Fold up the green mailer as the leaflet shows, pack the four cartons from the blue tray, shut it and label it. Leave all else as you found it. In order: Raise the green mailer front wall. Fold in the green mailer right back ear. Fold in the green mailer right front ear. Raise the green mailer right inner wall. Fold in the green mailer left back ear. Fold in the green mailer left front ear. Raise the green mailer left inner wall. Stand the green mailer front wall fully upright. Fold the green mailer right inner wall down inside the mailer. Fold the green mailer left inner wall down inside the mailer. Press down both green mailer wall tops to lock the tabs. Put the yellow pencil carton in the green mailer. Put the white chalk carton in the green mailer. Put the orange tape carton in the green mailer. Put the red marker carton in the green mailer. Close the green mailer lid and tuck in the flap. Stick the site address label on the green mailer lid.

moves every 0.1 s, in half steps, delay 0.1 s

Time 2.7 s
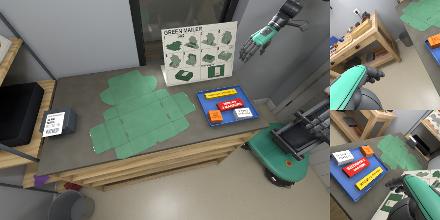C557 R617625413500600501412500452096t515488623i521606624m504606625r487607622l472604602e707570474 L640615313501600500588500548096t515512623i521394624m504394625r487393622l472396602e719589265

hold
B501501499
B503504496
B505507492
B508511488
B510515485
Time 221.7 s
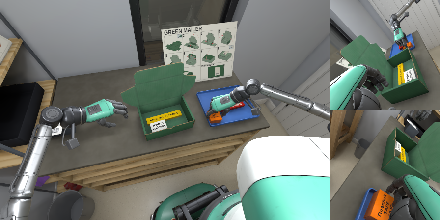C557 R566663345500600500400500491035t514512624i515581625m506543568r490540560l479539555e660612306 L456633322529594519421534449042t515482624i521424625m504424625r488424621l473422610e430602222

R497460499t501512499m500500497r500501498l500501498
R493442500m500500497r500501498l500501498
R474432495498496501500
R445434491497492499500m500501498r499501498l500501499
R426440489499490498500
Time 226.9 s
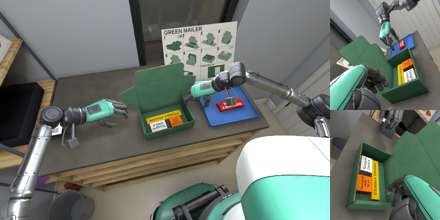C557 R542639348500600504403499523044t514506625i515587625m506544574r490540566l478538559e645612319 L456633322529594519421534449042t515482624i521424625m504424625r488424621l473422610e430602222

R565504522497538499500
R563506523498538501500
R563508523500538500500
R563512523499538498500
R563514523497538499500
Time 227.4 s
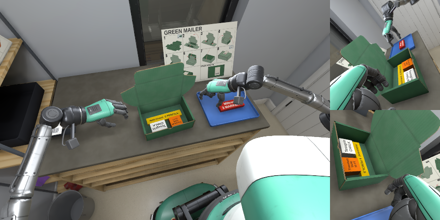C557 R557641354500600503415499552044t514506625i515587625m506544574r490540566l478538559e656609311 L456633322529594519421534449042t515482624i521424625m504424625r488424621l473422610e430602222

R565518522498538501500
R565518522500538500500
R565522522499538498500
R562524521498538501500
R562526521498538501500
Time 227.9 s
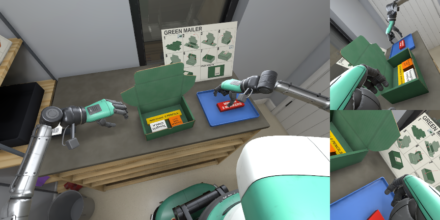C557 R576647360501600501442500581044t514506625i515587625m506544574r490540566l478538559e666604300 L456633322529594519421534449042t515482624i521424625m504424625r488424621l473422610e430602222

R563526523499540498500
R563528523499540498500
R559526520500536500500
R538516512500522500500
hold
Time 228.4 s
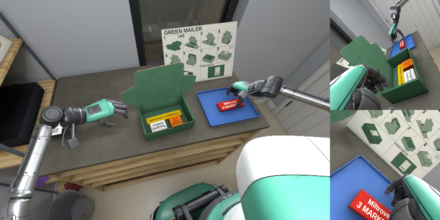C557 R592653366500600500473500596044t514506625i515587625m506544574r490540566l478538559e670601294 L456633322529594519421534449042t515482624i521424625m504424625r488424621l473422610e430602222

R500500500
hold
R500502500t500501500i500499500
R500522500t500502500i500496500l501501500
R500544500t501506500i501492500m500500498r500500498l501501498
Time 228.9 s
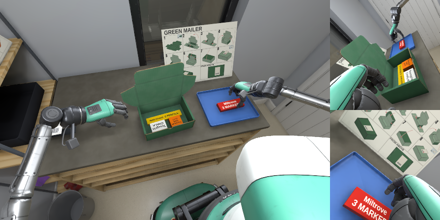C557 R593654366500600500474500596044t514506625i515587625m506544574r490540566l478538559e670601294 L456633322529594519421534449042t515482624i521424625m504424625r488424621l473422610e430602222

R500546500t500499500i500499500m500500501r500499500l500501500
R501536502t500499500i500504500m500500501r500500501l500500501
R500528500m500500501r500500501
R499524498
R500514500
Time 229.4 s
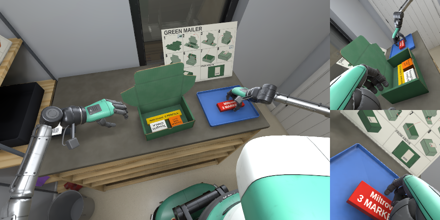C557 R593664366500600500474500596042t515508625i515586625m506543574r490540566l479539559e669603295 L456633322529594519421534449042t515482624i521424625m504424625r488424621l473422610e430602222

hold
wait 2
Rt500504500i500494500
Rt500510500i500489500
Rt500510500i500488500
Rt500509500i500490500
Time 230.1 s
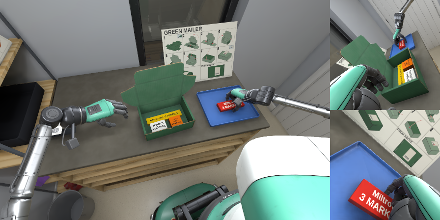C557 R593666366500600500474500596032t515514625i515579625m506544574r490540566l479539559e669604295 L456633322529594519421534449042t515482624i521424625m504424625r488424621l473422610e430602222

Rt500498500i500499500
Rt501503499i501495499m500500499r500500499l500500499
Rt501508499i501491499m500500497r500500497l500500497
Rt501511498i501490498l501500497
R500492500m500500497r500500497
R500478500t500512498i501488498m500500497r500500497l501501498
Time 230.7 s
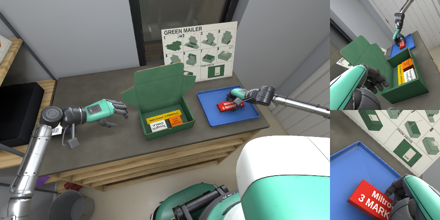C557 R593666366500600500474500596029t515515624i515576625m506544572r490540564l479539557e669604295 L456633322529594519421534449042t515482624i521424625m504424625r488424621l473422610e430602222

R496456498m500500497r500500497l501501498
R488436496m500500497r500500497l500500498
R469430491500498500500m500500497r500500497l500500498
R440432482e478512534
R420442476t501512499m500500497r500501498l500501498e462518553
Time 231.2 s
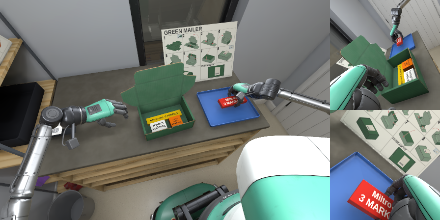C557 R590654365500600500473500596029t515516624i515575625m506544567r490540560l479540554e669603296 L457633322529594519421534449042t515482624i521424625m504424625r488424621l473422610e430602222

R409454473500498500500
R403468470
R399478468500498500500m500501498r500501499l500501499
R399486468
R399492468500498500500e411520561
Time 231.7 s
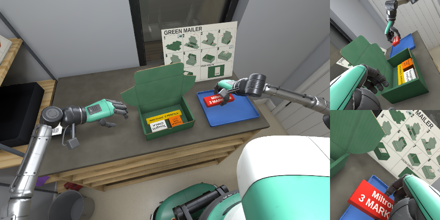C557 R565643358500600500472500596029t515516624i515575625m506544564r490541558l478541552e654610313 L456633322529594519421534449042t515482624i521424625m504424625r488424621l473422610e430602222

R399492468500498500500r499501499e408514556
R398494466500498500500e402512547
R398496466500498500500
R399496468
R400504467500498500500
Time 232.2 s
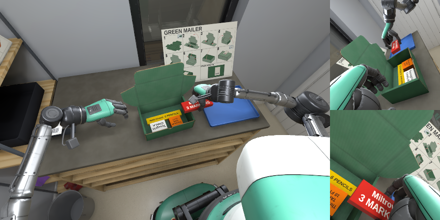C557 R538641349500600500470500595029t515516624i515575625m506545563r490542556l478542551e628614327 L456633322529594519421534449042t515482624i521424625m504424625r488424621l473422610e430602222

R400510467
R401518468501498502500e404504507
R403524467e408502499
R426522474501498502500
R464510487
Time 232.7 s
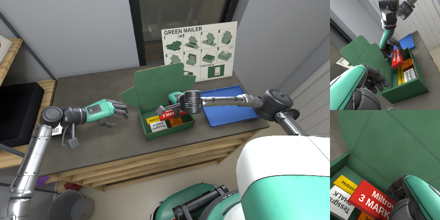C557 R509646340501600500469501595029t515516624i515575625m506545563r490542556l478542551e598616329 L456633322529594519421534449042t515482624i521424625m504424625r488424621l473422610e430602222

hold
hold
hold
hold
R495532499502500499500
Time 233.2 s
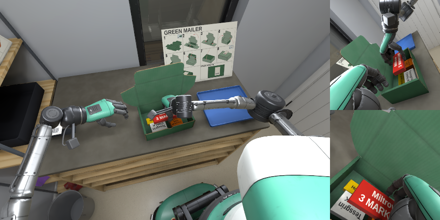C557 R507646339500600500468500595029t515516624i515575625m506545563r490542556l478542551e597617329 L457633322529594519421534449042t515482624i521424625m504424625r488424621l473422610e430602222

R491562496503502498500
R495558496
R499534498
R501514502
hold
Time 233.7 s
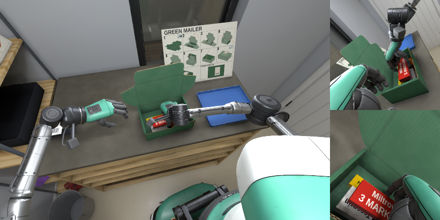C557 R505658339501600501469499595029t515516624i515575625m506545563r490542556l478542551e596622328 L456633322529594519421534449042t515482624i521424625m504424625r488424621l473422610e430602222

R502500499
hold
Rt500509499i501491499r500501499
Rt500503500i500497500r500501500
Rt500499500i500501500r500499500
Rt500499500i500501500r500499500
Rt500498500i500502500
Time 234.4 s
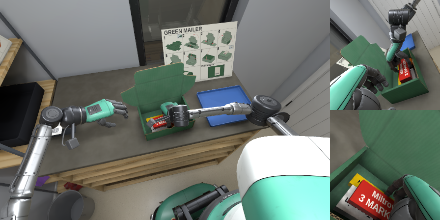C557 R505658339501600501469499595031t515515625i515577625m506545563r490542556l478542551e597622328 L456633322529594519421534449042t515482624i521424625m504424625r488424621l473422610e430602222

Rt500498500i500502500
Rt500496500i500504500m500500502r500500502l500499501
Ri500504500m500499506r500499504l500500503
Rt500498500r500499503l500499503
Rm500500506r500499506l501497504
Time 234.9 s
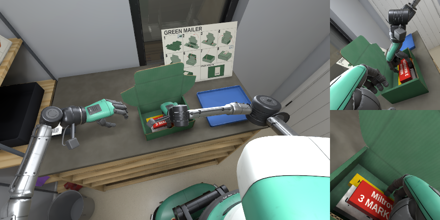C557 R505658339501600501469499595037t514511625i515581625m506544565r490541558l478541552e597622328 L456633322529594519421534449042t515482624i521424625m504424625r488424621l473422610e430602222

R500496500m500500506l501498504
R500476500501498502500r500500504l500500502
R504452500504496502500r500500502l500500502e505476509
R512440497507488503500m500500501r500500502
R521436497512478504500l501500502
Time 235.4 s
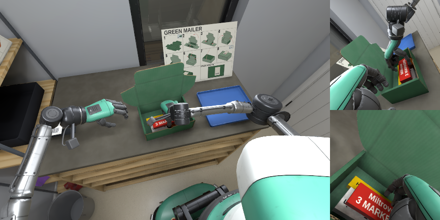C557 R506651339499600503467497594038t515510625i515582625m506544574r490540565l478539558e598618329 L456633322529594519421534449042t515482624i521424625m504424625r488424621l473422610e430602222

R526436496516474507500
R526440496516476507500
R515464498509484504500
R504488500
hold
